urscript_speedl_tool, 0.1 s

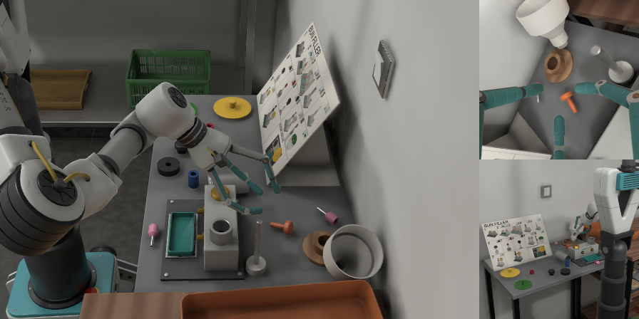R 77 794 827, 68 73 -4, -73 69 4, 49, tips 0 -31 199, 27 15 200, -27 16 200. Camera 897, 2 64 77, 100 -3 0

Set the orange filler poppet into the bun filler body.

speedl(in_tool([-0.088, 0.023, 0.147, 0.17, 0.53, 0.65]), a=5)
rq_move(183)
set_thumb([0.000, 0.000, 0.000])
set_index([0.000, 0.000, 0.000])
set_middle([0.000, 0.000, 0.000])
